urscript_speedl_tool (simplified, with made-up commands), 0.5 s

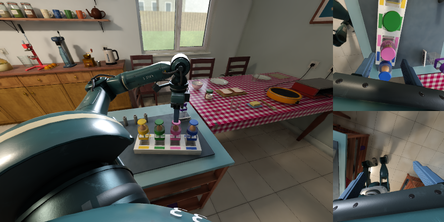R 453 58 -35, 0 100 0, 69 0 -72, 110. L 44 305 392, 0 100 1, 12 -1 99, 61. Base. Head 46 36. Camera 534, 0 59 81, 100 0 0

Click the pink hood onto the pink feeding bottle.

right: speedl(in_tool([0.000, 0.000, 0.000, 0.00, 0.00, 0.00]), a=5)
right: rq_move(0)
left: speedl(in_tool([0.001, 0.001, -0.088, 0.00, 0.00, 0.00]), a=5)
left: rq_move(115)
set_base([0.000, 0.000, 0.000])
set_head([0.00, 0.00])
